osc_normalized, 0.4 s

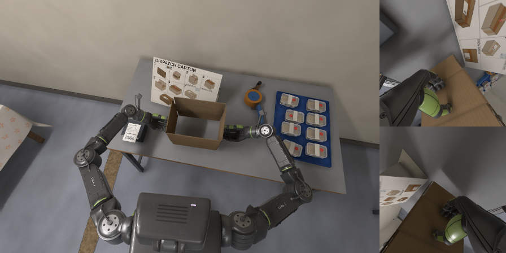R 524 -218 979, 15 99 0, 13 -2 -99, 43, tips 17 18 125, 20 76 126, 4 76 125, -12 77 122, -27 79 109. L 564 76 979, -12 -99 0, -13 2 99, 43, tips 16 -18 125, 21 -76 125, 4 -76 125, -12 -77 122, -27 -79 109. Base. Camera 54 -47 1977, 43 1 -90, 2 -100 0

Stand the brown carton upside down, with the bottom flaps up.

[-0.038, -0.116, -0.140, 0.091, 0.546, -0.061, 0.04, -0.008, -0.005, -0.002, 0.000, 0.000, 0.000, 0.000, 0.000, 0.000, 0.000, 0.000, 0.000, 0.000, 0.000, 0.000, 0.031, -0.121, -0.140, 0.086, 0.540, -0.064, 0.09, 0.000, 0.000, 0.000, 0.000, 0.000, 0.000, 0.000, 0.000, 0.000, 0.000, 0.000, 0.000, 0.000, 0.000, 0.000, 0.000, 0.000, 0.000]
